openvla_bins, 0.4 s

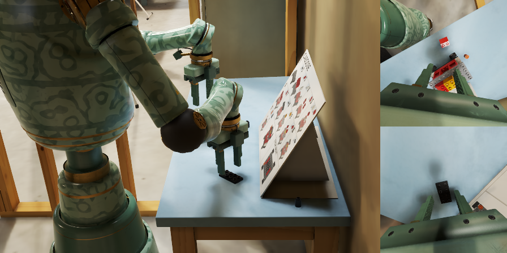R 108 107 1315, 8 90 42, 76 -33 56, 51. L 40 -88 1511, 5 89 46, 71 -35 61, 51. Base. Camera 1440, -8 -90 -42

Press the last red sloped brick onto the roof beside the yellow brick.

128 128 128 128 128 128 117 103 168 171 117 46 81 117 128 128 128
